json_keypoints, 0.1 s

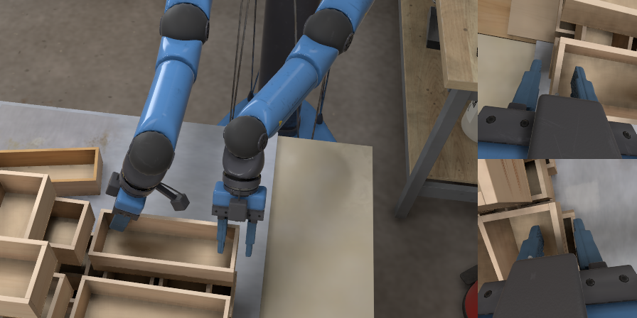R 754 -297 268, 4 -34 -94, -100 0 -5, 42. L 799 -65 279, 53 1 -85, 0 -100 -1, 42. Camera 1320 -29 1320, -57 -4 -82, -12 99 3
{"right": {"points": [749.1, -255.9, 381.0, 785.4, -297.4, 269.9, 723.2, -297.1, 266.9]}, "left": {"points": [734.9, -66.2, 380.5, 799.2, -96.3, 278.9, 799.0, -34.5, 279.3]}}

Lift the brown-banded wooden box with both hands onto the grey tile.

{"right": {"points": [748.2, -255.8, 359.4, 779.3, -296.9, 248.1, 728.2, -297.1, 245.7]}, "left": {"points": [735.4, -66.3, 359.0, 799.6, -89.5, 257.4, 799.4, -41.6, 257.7]}}
